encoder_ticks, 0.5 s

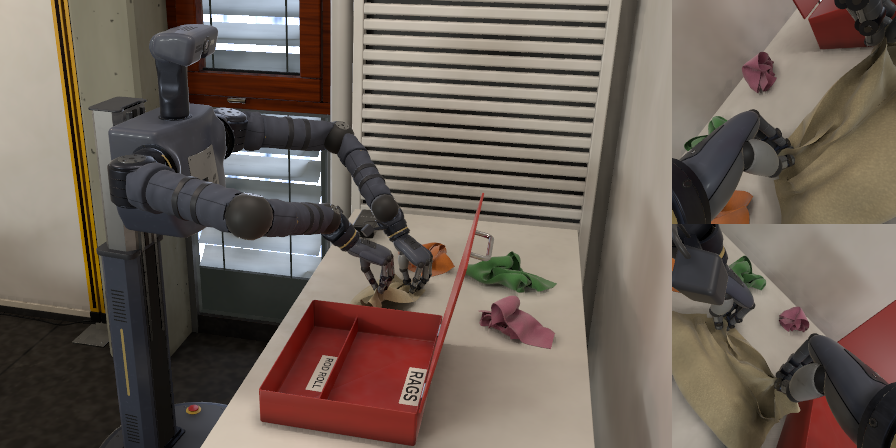R joints 90 19 -110 101 -143 59 -92, 567 29 892, 15 5 -99, 95 29 15, 0, tips 13 36 125, 17 49 125, 4 46 125, -12 47 122, -28 49 110. L joints 78 45 -104 91 51 -38 48, 612 187 816, 2 -1 -100, -94 34 -2, 0, tips 15 -35 125, 22 -48 125, 4 -47 126, -13 -47 122, -28 -49 109. Torso joints 680. Base. Camera 1031 -1624 1747, -31 87 -38, 94 33 0
3070,2259,799,3194,417,2723,1002,0,13,36,125,17,49,125,4,46,125,-12,47,122,-28,49,110,2940,2555,867,3084,2627,1619,2599,0,15,-35,125,22,-48,125,4,-47,126,-13,-47,122,-28,-49,109,680,0,0,2048

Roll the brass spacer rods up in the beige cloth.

3071,2259,800,3192,418,2722,1001,0,16,55,118,20,37,120,5,43,123,-12,47,122,-28,50,109,2946,2577,885,3123,2595,1586,2642,0,17,-54,119,20,-39,121,5,-44,124,-13,-47,122,-28,-49,109,680,0,0,2048
